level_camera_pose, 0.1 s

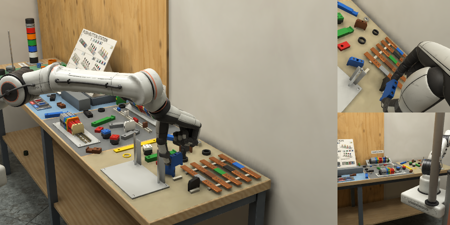R 19 616 1294, 2 100 0, 72 -1 70, 25, tips 21 34 176, 21 99 177, 9 62 93, -14 59 83, -31 58 75. Base. Camera 1532, 0 34 94, 100 0 0
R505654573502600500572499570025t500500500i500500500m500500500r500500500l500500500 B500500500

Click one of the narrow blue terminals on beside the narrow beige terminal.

R500643579501600500572499569010t502526493i504475493m500501497r499501497l500501497
